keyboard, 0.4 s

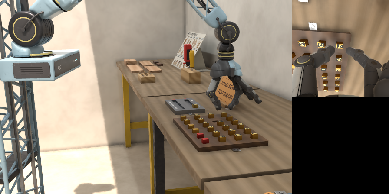R 296 352 1310, 0 100 0, 98 0 19, 27, tips 0 -26 176, 30 125 157, 0 24 178, -30 125 157. Camera 402, -1 23 97, 100 3 0

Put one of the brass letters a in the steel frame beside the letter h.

> f22 x3 thumb 0 3 0 middle 0 -3 0
